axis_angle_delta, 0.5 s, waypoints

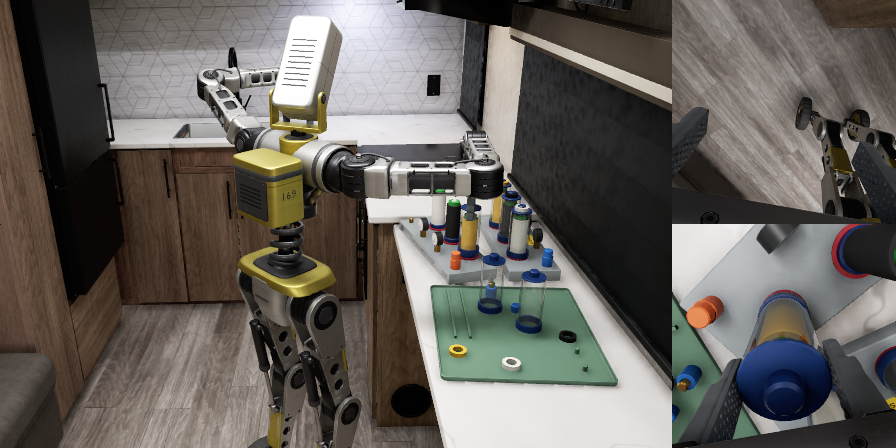R 435 -281 176, 0 0 -100, 83 55 0, 58. L 358 396 295, 0 0 -100, 0 -100 0, 110. Base. Camera -1020 -1314 862, 62 69 -38, 74 -67 -1

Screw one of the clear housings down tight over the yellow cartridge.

right position: 0.0 0.0 -0.3; rotation: 0.00 0.00 -1.00 63.7; gripper: 5.6
left position: 0.0 0.0 0.0
